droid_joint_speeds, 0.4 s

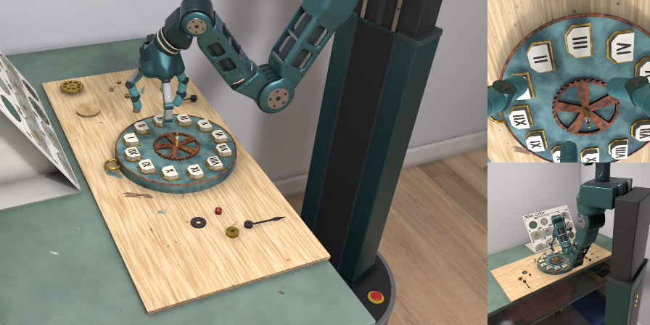R joints 24 21 123 -21 -108 -160, 429 -194 107, 0 0 -100, -55 83 0, 84, tips 0 -52 153, 42 24 152, -44 25 152. Torso joints 619. Base. Camera 1219 749 889, -61 -53 -60, -70 71 9

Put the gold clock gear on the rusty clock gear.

[0.53, 0.34, -0.77, 0.10, 0.43, 0.07, 0.51, 0.000, 0.016, 0.000, -0.009, -0.005, 0.000, 0.004, -0.003, 0.000, 0.000, 0.000, 0.000, 0.000]
